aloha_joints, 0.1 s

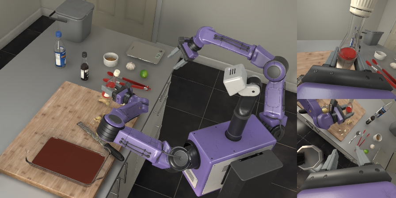R joints 163 4 36 80 23 -67 129, 520 39 355, 29 49 -82, 93 5 35, 55. L joints 123 52 44 117 -142 -99 -40, 628 326 185, 89 46 -2, 46 -88 -9, 49. Torso joints 732. Camera -652 851 1403, 63 -38 -68, -42 -90 11
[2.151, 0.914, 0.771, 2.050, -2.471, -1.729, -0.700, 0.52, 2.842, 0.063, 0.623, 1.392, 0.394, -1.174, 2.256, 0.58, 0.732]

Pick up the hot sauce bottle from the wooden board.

[2.107, 0.778, 0.808, 2.082, -2.481, -1.795, -0.644, 0.40, 2.844, -0.034, 0.602, 1.333, 0.375, -1.201, 2.322, 0.55, 0.732]
